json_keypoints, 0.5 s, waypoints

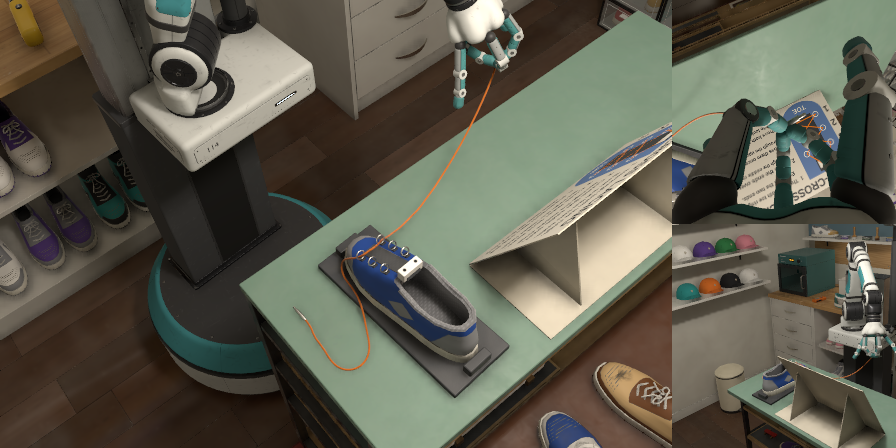R 486 390 200, 36 27 -89, 89 21 42, 2, tips 0 -8 134, 94 -30 143, 7 8 134, -6 7 134, -98 -32 141. Base. Camera 1087 -420 1114, -48 33 -81, 66 75 -8
{"arm": {"points": [442.8, 357.7, 307.0, 476.2, 387.6, 195.2, 495.5, 392.1, 204.2], "thumb": [0.0, -7.6, 133.8], "index": [94.1, -30.0, 142.8], "middle": [6.7, 7.7, 134.3], "ring": [-5.9, 6.6, 133.8], "little": [-97.8, -31.7, 141.4]}, "base": [0.0, 0.0, 0.000]}

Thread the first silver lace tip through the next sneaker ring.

{"arm": {"points": [442.8, 372.1, 367.6, 487.3, 412.4, 263.2, 504.0, 415.8, 273.6], "thumb": [0.0, -2.4, 130.0], "index": [93.7, -29.8, 143.0], "middle": [2.8, 2.9, 130.4], "ring": [-2.9, 3.7, 130.5], "little": [-101.8, -33.0, 138.3]}, "base": [0.0, 0.1, 0.000]}
